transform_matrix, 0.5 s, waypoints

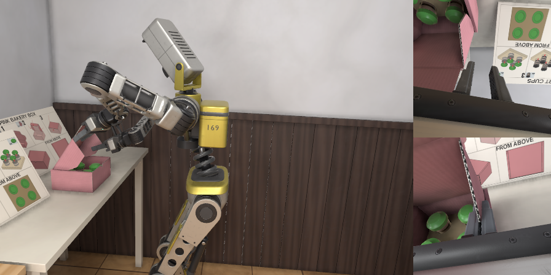R 481 -156 133, 94 -5 -34, -6 -100 -2, 2. L 450 85 244, 79 -13 -60, 27 95 16, 27. Base. Camera -85 1388 602, 3 -97 -24, -100 -4 4
right matrix: 0.337 -0.063 0.940 0.481 -0.040 -0.998 -0.053 -0.156 0.941 -0.020 -0.338 0.133; gripper: 0.002
left matrix: -0.552 0.275 0.787 0.450 0.291 0.948 -0.126 0.085 -0.781 0.160 -0.604 0.244; gripper: 0.027
base: 0.000 0.000 0.000

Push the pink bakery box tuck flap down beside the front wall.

right matrix: 0.344 -0.065 0.937 0.480 -0.042 -0.998 -0.053 -0.155 0.938 -0.021 -0.346 0.132; gripper: 0.000
left matrix: -0.463 0.584 0.666 0.480 0.637 0.742 -0.208 0.086 -0.616 0.328 -0.716 0.302; gripper: 0.042
